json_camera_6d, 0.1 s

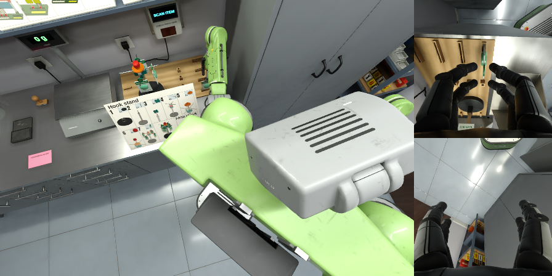R 687 -32 930, 2 31 95, -78 -58 21, 126, tips 18 -74 147, 18 74 147, -18 74 147, -18 -74 147. L 3 -342 1047, -14 35 93, 27 91 -30, 20, tips 18 18 147, 18 -18 147, -18 -18 147, -18 18 146. Base. Camera 1032, -2 -31 -95
{"right": {"position": [0.687, -0.032, 0.930], "rotation": [-0.621, 0.749, -0.233, -0.784, -0.584, 0.211], "gripper": 0.126, "thumb": [0.018, -0.074, 0.147], "index": [0.018, 0.074, 0.147], "middle": [-0.018, 0.074, 0.147], "ring": [-0.018, -0.074, 0.147]}, "left": {"position": [0.003, -0.342, 1.047], "rotation": [0.952, -0.206, 0.225, 0.269, 0.914, -0.304], "gripper": 0.020, "thumb": [0.018, 0.018, 0.147], "index": [0.018, -0.018, 0.147], "middle": [-0.018, -0.018, 0.147], "ring": [-0.018, 0.018, 0.146]}, "base": [0.000, 0.000, 0.000]}

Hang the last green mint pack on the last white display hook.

{"right": {"position": [0.687, -0.032, 0.930], "rotation": [-0.621, 0.749, -0.233, -0.784, -0.584, 0.211], "gripper": 0.126, "thumb": [0.018, -0.074, 0.147], "index": [0.018, 0.074, 0.147], "middle": [-0.018, 0.074, 0.147], "ring": [-0.018, -0.074, 0.147]}, "left": {"position": [0.000, -0.333, 1.065], "rotation": [0.953, -0.206, 0.225, 0.269, 0.914, -0.304], "gripper": 0.020, "thumb": [0.019, 0.018, 0.147], "index": [0.018, -0.018, 0.147], "middle": [-0.018, -0.018, 0.147], "ring": [-0.018, 0.018, 0.147]}, "base": [0.000, 0.000, 0.000]}
